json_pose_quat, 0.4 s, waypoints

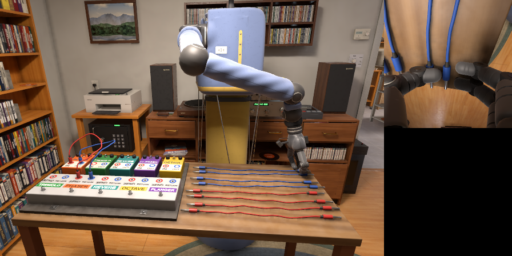R 561 312 8, 13 21 -97, -99 -4 -14, 21, tips 0 -22 158, 15 21 159, -15 21 160. Base. Camera 1541 -42 537, -94 -13 -33, -13 99 -1
{"arm": {"position": [0.561, 0.312, 0.008], "rotation": [0.123, -0.720, 0.682, 0.024], "gripper": 0.021, "thumb": [0.000, -0.022, 0.158], "index": [0.015, 0.021, 0.159], "middle": [-0.015, 0.021, 0.160]}, "base": [0.000, 0.000, 0.000]}

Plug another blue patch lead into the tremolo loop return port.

{"arm": {"position": [0.562, 0.312, 0.005], "rotation": [0.123, -0.721, 0.682, 0.025], "gripper": 0.008, "thumb": [0.000, -0.017, 0.159], "index": [0.015, 0.014, 0.160], "middle": [-0.015, 0.013, 0.160]}}
